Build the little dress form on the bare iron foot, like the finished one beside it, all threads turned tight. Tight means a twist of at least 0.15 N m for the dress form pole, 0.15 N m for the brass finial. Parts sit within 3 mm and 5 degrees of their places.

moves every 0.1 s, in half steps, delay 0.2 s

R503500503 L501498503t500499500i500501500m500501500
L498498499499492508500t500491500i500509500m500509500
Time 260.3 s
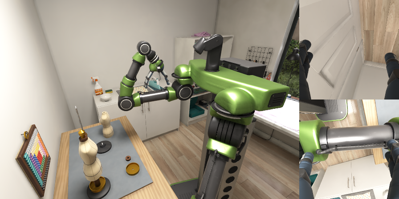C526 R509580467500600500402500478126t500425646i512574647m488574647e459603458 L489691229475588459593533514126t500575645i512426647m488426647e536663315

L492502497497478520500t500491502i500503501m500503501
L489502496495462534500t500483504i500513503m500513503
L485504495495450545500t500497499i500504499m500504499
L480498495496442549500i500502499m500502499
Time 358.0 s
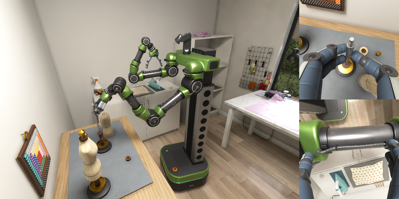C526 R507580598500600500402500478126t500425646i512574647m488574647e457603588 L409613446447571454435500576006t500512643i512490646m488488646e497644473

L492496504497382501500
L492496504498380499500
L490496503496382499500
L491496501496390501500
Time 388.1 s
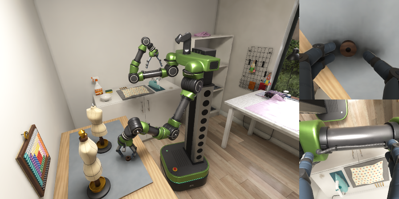C526 R507580598500600500402500478126t500425646i512574647m488574647e457603588 L457679417500600500400500505047t500533646i512469647m488468647e531670462

L501504503500502500500t500495500i500506500m500506500
Lt500495500i500506500m500506500
Lt500495500i500507500m500506500
L499500502500498500500t500495500i500507499m500506500
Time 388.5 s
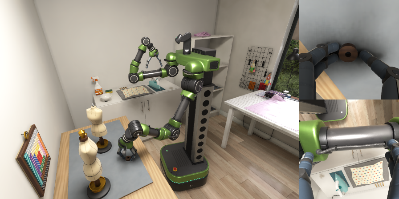C526 R507580598500600500402500478126t500425646i512574647m488574647e457603588 L457683417500600500400500505035t500526646i512475647m488474647e532672463

Lt500495500i500507499m500506500
Lt500499500i500502499m500506500
L502500501t500497499i500504499m500502499
L502500501t500493498i500507498m500505498
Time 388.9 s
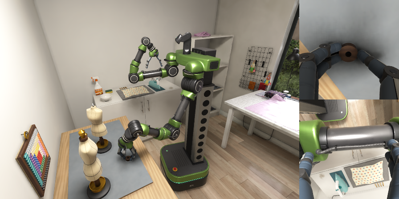C526 R507580598500600500402500478126t500425646i512574647m488574647e457603588 L457683417500600500400500505027t500523646i512478647m488479647e532672463

Lt500488496i500510497m500508497
Lt500488496
L502488501i500510497m500508497
L502470501
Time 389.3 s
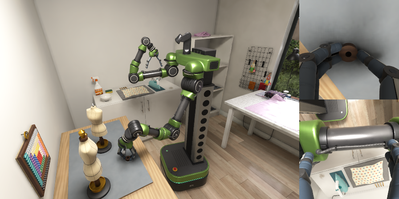C526 R507580598500600500402500478126t500425646i512574647m488574647e457603588 L457683417500600500400500505024t500521645i512479647m488480647e532672463

L491440501500508500500
L476414502500522500500
L455394502500540500500
L434386503500556500500
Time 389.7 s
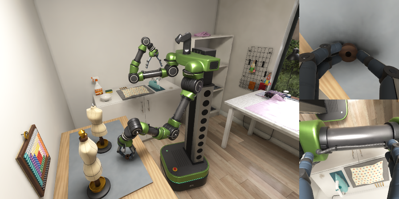C526 R507580598500600500402500478126t500425646i512574647m488574647e457603588 L456678417500600500400500507024t500521645i512479647m488481646e531670462

L422378501500562500500
L421370502500554500500
L432362502501536503500
L446356505501512503500
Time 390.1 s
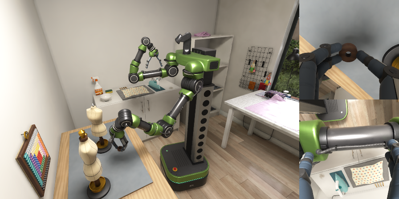C526 R507580598500600500402500478126t500425646i512574647m488574647e457603588 L444656417501600500408501540024t500521645i512479647m488481646e515652452

L459354503499494502500
L465350505500480500500
L469350504500472500500
L469348504499468502500
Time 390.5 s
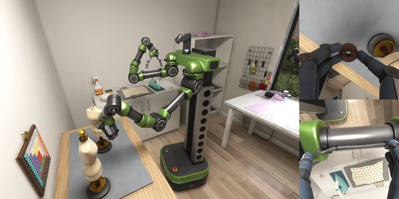C526 R507580598500600500402500478126t500425646i512574647m488574647e457603588 L435633417500600500409500542024t500521645i512479647m488481646e504634448

L468350506499468502500
L467350510499470502500
L461360527500472500500
L451374551500476500500
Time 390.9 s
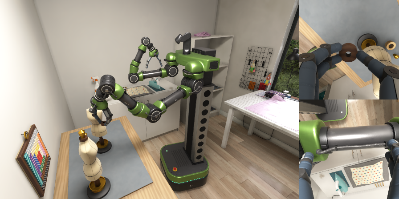C526 R507580598500600500402500478126t500425646i512574647m488574647e457603588 L429608418500600500403500525024t500521645i512479647m488481646e497614446

L439400579
L431430603
L427458619497502501500
L428478623497504501500
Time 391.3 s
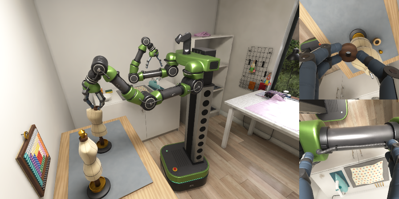C526 R507580598500600500402500478126t500425646i512574647m488574647e457603588 L421591426500600501401500515024t500521645i512479647m488481646e492600451

L442496607499506502500
L459514577
L479522543
hold
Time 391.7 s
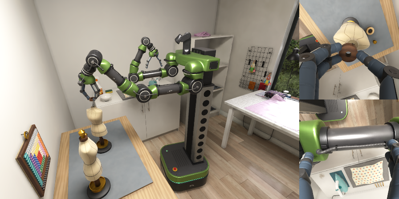C526 R507580598500600500402500478126t500425646i512574647m488574647e457603588 L409588446500600500401500517024t500521645i512479647m488481646e485593465

L500508506
hold
hold
hold
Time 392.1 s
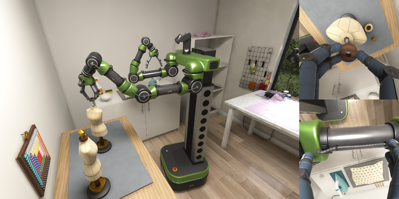C526 R507580598500600500402500478126t500425646i512574647m488574647e457603588 L408591449500600500402500517024t500521645i512479647m488481646e484595466

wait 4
L505502498
L506506494
L508508490
L506508487
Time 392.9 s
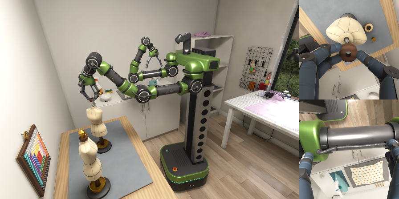C526 R507580598500600500402500478126t500425646i512574647m488574647e457603588 L408591448500600500402500517024t500521645i512479647m488481646e485595466

L506508487
L506508489
L506508494
L505506498
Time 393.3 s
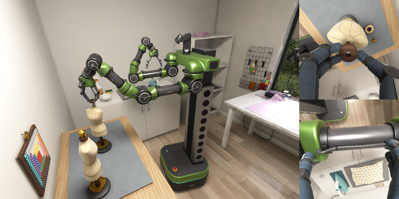C526 R507580598500600500402500478126t500425646i512574647m488574647e457603588 L408593446500600500401500517024t500521645i512479647m488481646e485597465

L504508501
L502510501
L502516501
L502520501
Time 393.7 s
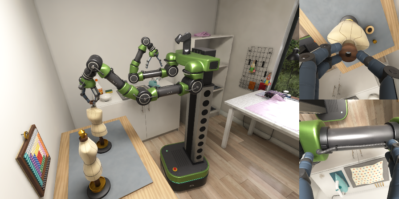C526 R507580598500600500402500478126t500425646i512574647m488574647e457603588 L409594445500600500402500517024t500521645i512479647m488481646e485598464

L504522501
L504520501
L504518501
L504518501
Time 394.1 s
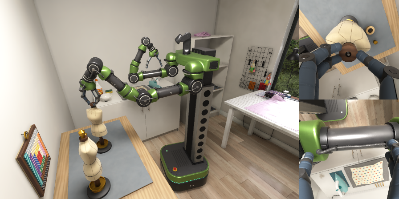C526 R507580598500600500402500478126t500425646i512574647m488574647e457603588 L409598445500600500402500517024t500521645i512479647m488481646e485601464

L504516501
Lt500492498i500508498m500505499
hold
Lt500491497i500509497m500506498
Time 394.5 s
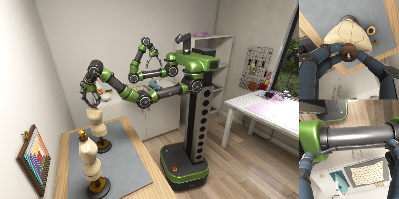C526 R507580598500600500402500478126t500425646i512574647m488574647e457603588 L409601446499600500402499517024t500521645i512479647m488481646e486604464

Lt500490496m500507498
Lt500489496i500510497m500508498
Lt500494498i500505499m500504499
Lt500500501i500500501m500499500
Lt500502500i500498500m500498500
Lt500503500i500497500m500497500
Lt500504500i500496500m500496500
L502498501t500508500i500492500m500492500
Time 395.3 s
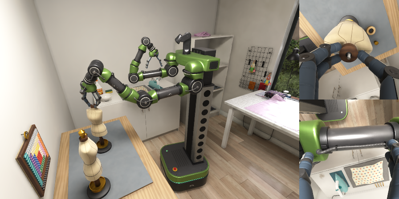C526 R507580598500600500402500478126t500425646i512574647m488574647e457603588 L409601446500600500402500517028t500524646i512478647m488479646e486604464

Lt500511500i500488500m500487500
hold
hold
hold
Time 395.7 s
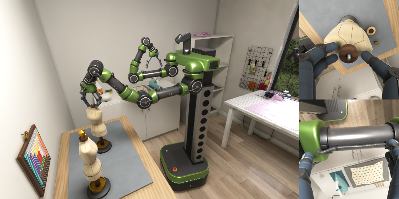C526 R507580598500600500402500478126t500425646i512574647m488574647e457603588 L409601445500600500402500517049t500534645i512467647m488468647e486604464

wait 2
L504486501
L504466501
L502446513496502501500
L496430537488504504500
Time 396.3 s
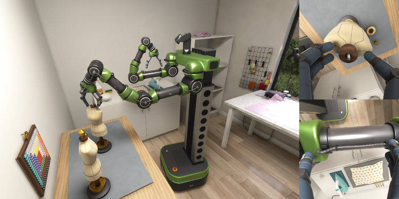C526 R507580598500600500402500478126t500425646i512574647m488574647e457603588 L409600445500600500402500517054t500536645i512465647m488465646e485603464

L485444569480504510500
L472476600476504515500
L455520613479502518500
L440554608490500516500
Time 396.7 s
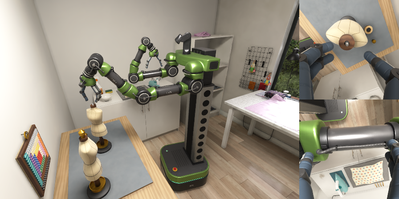C526 R507580598500600500402500478126t500425646i512574647m488574647e457603588 L408591450498600495402498519054t500536645i512465647m488465646e484598468

L431580590500498513500
L431598571509494505500
L441614554514490496500
L454622535519488488500
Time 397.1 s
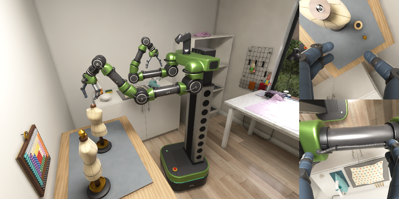C526 R507580598500600500402500478126t500425646i512574647m488574647e457603588 L398597467489599487402491520054t500536645i512465647m488465646e481606481

L468616519518488483500
L480596508516490484500
L491564501510492489500
L498534499
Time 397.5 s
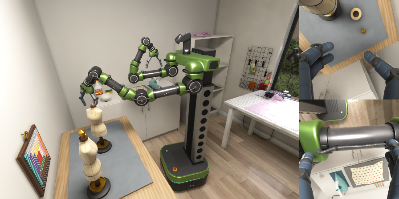C526 R507580598500600500402500478126t500425646i512574647m488574647e457603588 L389617475495600496401495513054t500536645i512465647m488465646e481610485

hold
hold
hold
hold
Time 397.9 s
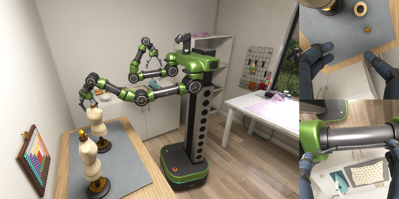C526 R507580598500600500402500478126t500425646i512574647m488574647e457603588 L388625475500600500400500510054t500536645i512465647m488465646e481610484

B503498498
B512493492
B524487485
B533482480
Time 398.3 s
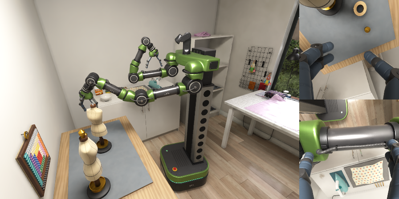C526 R507580598500600500402500479126t500425646i512574647m488574647e457603589 L387625476499600500400499510054t500536645i512465647m488465646e481610485

B536480478
B531482480
B521488486
hold
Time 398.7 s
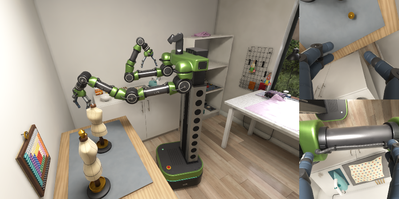C526 R493581608501600500401501484126t500425646i512574647m488574647e446604599 L366626492500600500401500516054t500536645i512465647m488465646e464609494

hold
hold
hold
hold
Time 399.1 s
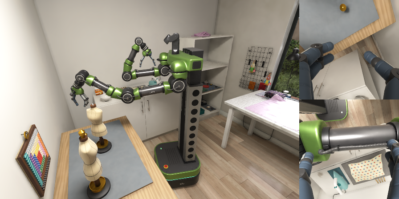C526 R492580610500600500401500486126t500425646i512574647m488574647e441602604 L363625497499600500402499517054t500536645i512465647m488465646e457611499

hold
hold
hold
L509494499500500500500
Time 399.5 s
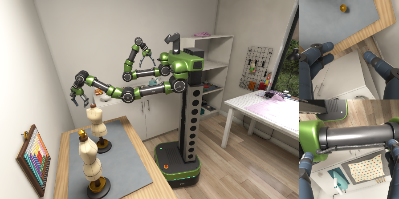C526 R491580611500600500401500486126t500425646i512574647m488574647e441603604 L362626497500600500402500517054t500536645i512465647m488465646e457610499

hold
hold
hold
hold
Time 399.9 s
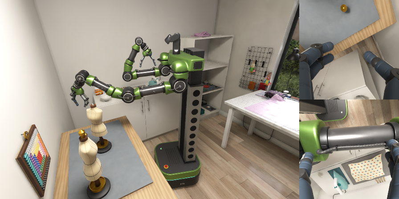C526 R492580610500600500401500486126t500425646i512574647m488574647e441603604 L363625497500600500402500517054t500536645i512465647m488465646e457610499

L506516489
L508538477
L510572457
L511598443
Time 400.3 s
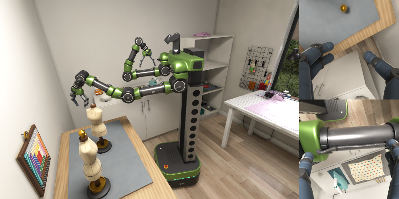C526 R491580610500600500401500486126t500425646i512574647m488574647e441603604 L363627496500600500402500517054t500536645i512465647m488465646e457610499

L513616432
L513624431
L514624429
L515618433
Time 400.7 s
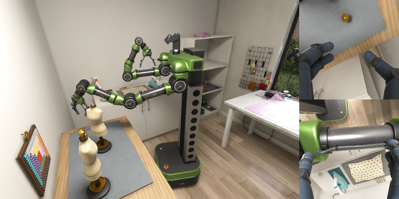C526 R491580610500600500401500486126t500425646i512574647m488574647e441603604 L364645486500600500402500517054t500536645i512465647m488465646e461624493

L511596444
L510572459
L506542477
hold
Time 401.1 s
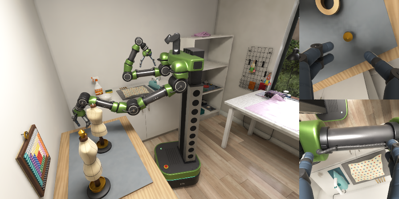C526 R491580610500600500401500486126t500425646i512574647m488574647e441603604 L366663476500600500402500517054t500536645i512465647m488465646e465632488

hold
hold
hold
L502514501t500495500i500506499m500505500
L501532503
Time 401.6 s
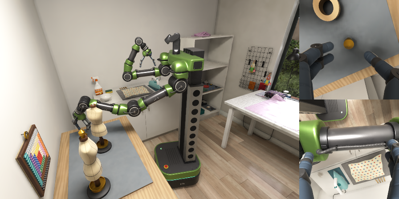C526 R491580610500600500401500486126t500425646i512574647m488574647e441603604 L366666474500600500402500517054t500536645i512465647m488465646e465633488

L502552505t500495500i500505500
L502560505t500495500i500505500m500505500
L503558503t500495500i500504500m500505500
L502548501t500495500i500505500m500505500
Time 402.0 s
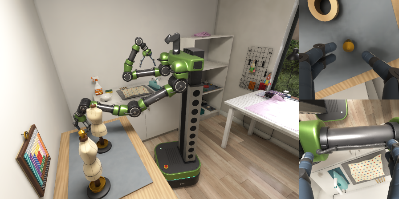C526 R491580610500600500401500486126t500425646i512574647m488574647e441603604 L366671475500600500402500517044t500531645i512470646m488469647e466634488

L502530501t500495500i500505500m500505500
L504514501t500495500i500505500m500505500
L504502501500502500500t500495500i500505500m500505500
Lt500495500i500505500m500505500
